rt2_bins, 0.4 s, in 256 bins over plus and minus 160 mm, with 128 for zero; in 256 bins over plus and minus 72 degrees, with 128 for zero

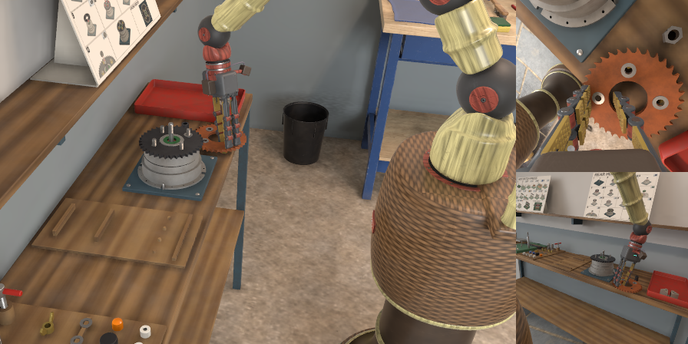R 581 -173 32, -17 17 -97, 69 -68 -24, 36. Base. Camera 373 1166 800, 7 -84 -54, -99 -12 6

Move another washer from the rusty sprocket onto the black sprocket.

0 134 122 128 128 128 128 206 128 128 128
